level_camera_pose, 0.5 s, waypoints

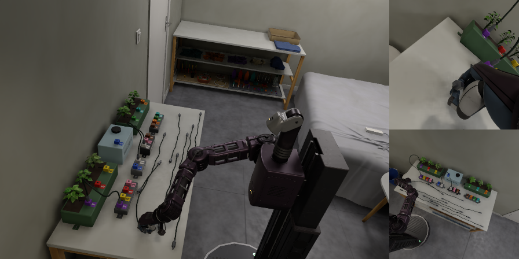R -79 1065 753, 0 100 0, -96 0 29, 0, tips 16 39 83, 16 41 93, 5 37 51, -8 36 47, -18 36 42. Base. Camera 1075, 7 57 82, 99 -12 0
R480766438500600500404500529000t500500500i500500500m500500500r500500500l500500500 B500500500

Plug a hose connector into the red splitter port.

R480766438500600500404500529003t491484514i497519508m499501510r498499509l501498508
